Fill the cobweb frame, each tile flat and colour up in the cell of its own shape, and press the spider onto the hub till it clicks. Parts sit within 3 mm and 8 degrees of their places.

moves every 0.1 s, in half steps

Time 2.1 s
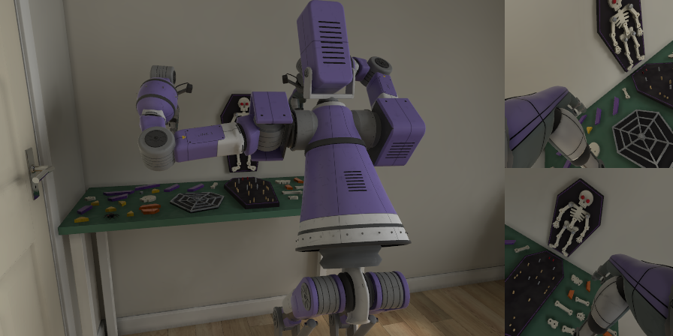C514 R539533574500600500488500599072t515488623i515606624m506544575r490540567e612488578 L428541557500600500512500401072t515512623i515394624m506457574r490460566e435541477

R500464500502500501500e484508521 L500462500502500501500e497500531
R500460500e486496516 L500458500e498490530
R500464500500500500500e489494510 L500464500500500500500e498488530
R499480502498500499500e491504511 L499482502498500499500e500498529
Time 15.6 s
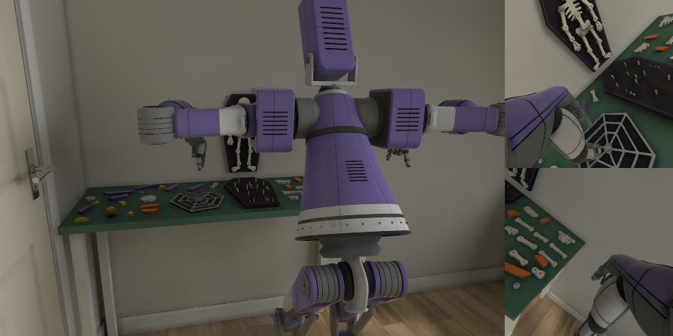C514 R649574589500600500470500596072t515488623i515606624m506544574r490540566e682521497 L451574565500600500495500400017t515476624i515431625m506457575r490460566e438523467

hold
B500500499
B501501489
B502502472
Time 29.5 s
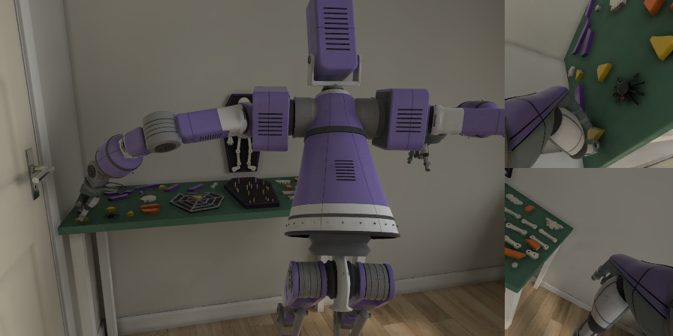C514 R663574575500600500487500599072t515488623i515606624m506544574r490540566e680521478 L353610524455586476536493407008t515469624i515436626m507457574r490459566e438530480

Lt500499500i500502500
Lt501494498i501507498m500500499r500500499
Lt501488496i502512496m500500497r500500497
L501494498t501487496i502514496
L501484498t501487496m500500497r500500497
L500470500t501489497i502511497m500500497r500500497
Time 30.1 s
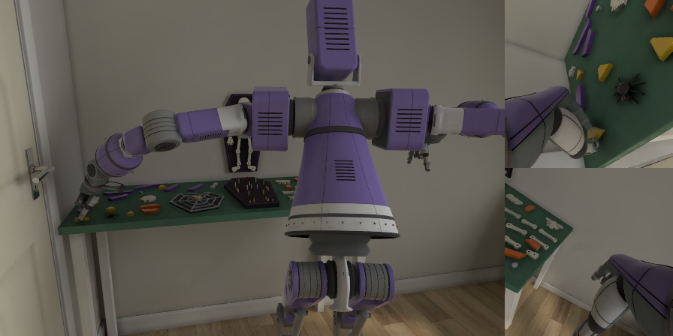C514 R663574575500600500487500599072t515488623i515606624m506544574r490540566e680521478 L353609523456586476536493407005t515468624i515438625m507457571r490459563e438529480

L499464502t501493498i501507498m500500497
L499476502t501495499i501505499m500500497r500500497
L500492500m500500497
Lm500500497r500499498
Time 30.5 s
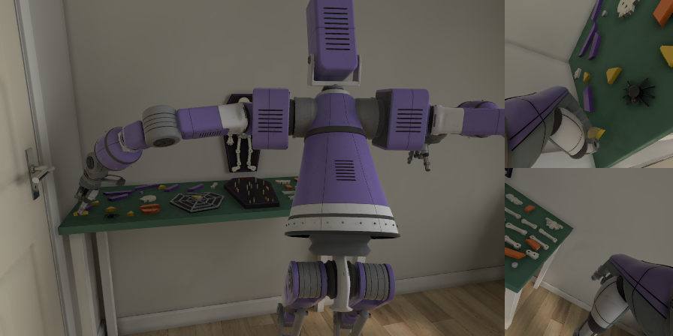C514 R663574575500600500487500599072t515488623i515606624m506544574r490540566e680521478 L353604524456586476536493407007t515468624i516437626m507457567r490459559e438526478

Lm500499498
L502498501
L511488505500504500500
L524480511500510500500
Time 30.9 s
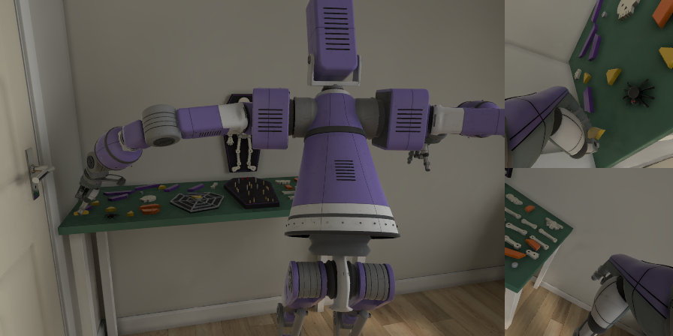C514 R663574575500600500487500599072t515488623i515606624m506544574r490540566e680521478 L354603524455586477535493407007t515468624i516437626m507456565r490458558e438525478

L555480523500522500500
L586486539500532500500
L609494549501540498500t500493498i501507498r500499500
L621500553501546498500t500492498i501508497m500500499r500499499
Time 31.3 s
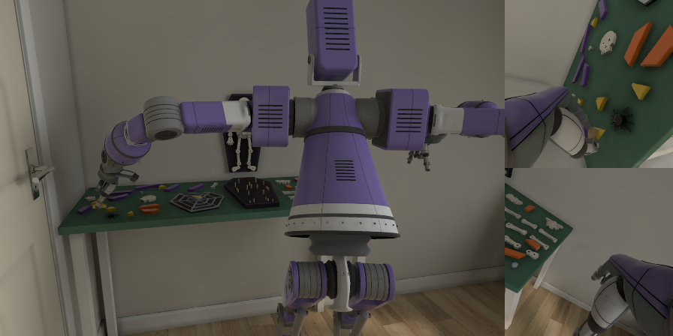C514 R663574575500600500487500599072t515488623i515606624m506544574r490540566e680521478 L370600532451586486515493401007t515468624i516437626m507456565r490458558e442520470

L625500554501548498500t500490497i501509497r500499498
L627500555501548498500t501489497i501510497m500500498
L624502556501546498500t502488496i502512496e514502480
L624502556500548500500t502486496i502513496e508506488
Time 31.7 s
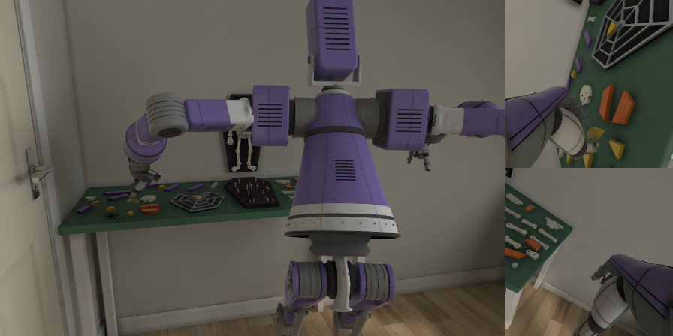C514 R663574575500600500487500599072t515488623i515606624m506544574r490540566e680521478 L396599544450586504481493402006t515468624i515438625m507456563r490457556e446518464

L625500559500548500500e502506496
L621500557501548498500t501487496m500499500
L623504558501548498500
L618506554499546497500
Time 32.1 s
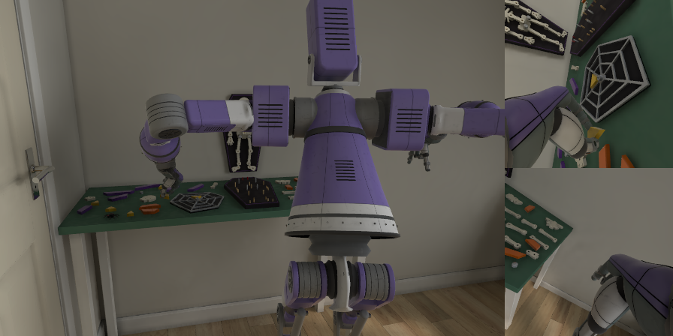C514 R663574575500600500487500599072t515488623i515606624m506544574r490540566e680521478 L422600557454586521448493415006t515467624i515438625m507455563r490457556e445518466

L608512549499542497500t501489497i502511497e480510530
L586516539501534498500t501491497i502510497
L556516526501522498500t500492498i501509498
L526514512500510500500t500495499i500506498
